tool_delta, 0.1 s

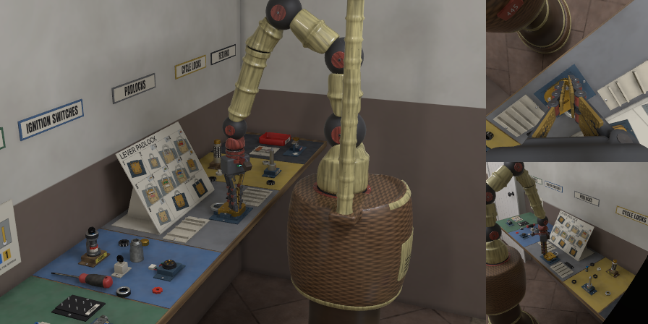R -28 835 1906, 1 100 0, -84 1 -55, 8. Base. Camera 892, 0 34 94, 100 0 0

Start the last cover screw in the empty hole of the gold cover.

R500500503500500500498
